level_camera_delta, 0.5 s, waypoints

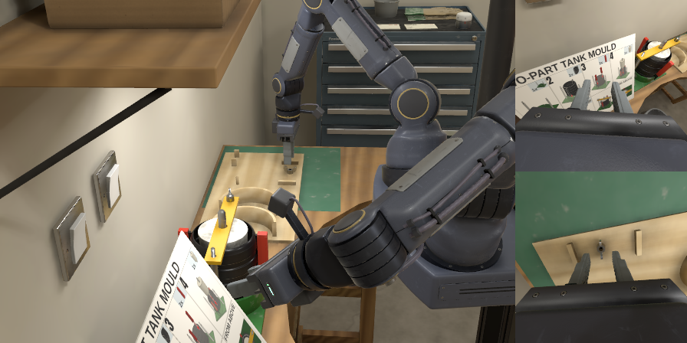R 63 801 1660, 0 100 -1, -22 -1 -98, 36. L -32 533 715, -63 57 52, 63 0 77, 34. Base. Camera 1662, -2 45 89, 100 3 0

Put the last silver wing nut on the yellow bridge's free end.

R501538498500502500500 L500500500
